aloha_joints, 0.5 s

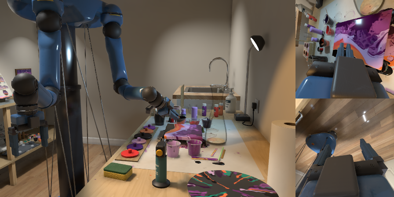R joints 45 9 104 0 -113 -45, 363 -499 132, 0 0 -100, 1 -100 0, 94. L joints -23 14 81 -52 -96 28, 545 212 130, 25 74 -62, 30 -67 -68, 9. Torso joints 757. Base. Camera 1161 -898 426, -58 80 -15, 81 59 -1
[-0.393, 0.241, 1.419, -0.910, -1.676, 0.491, 0.09, 0.787, 0.155, 1.811, 0.003, -1.964, -0.791, 1.00, 0.757, 0.000, 0.000, 0.000]

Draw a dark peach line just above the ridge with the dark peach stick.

[-0.391, 0.242, 1.405, -0.906, -1.665, 0.500, 0.00, 0.786, 0.155, 1.811, 0.002, -1.965, -0.790, 1.00, 0.757, 0.000, 0.000, 0.000]
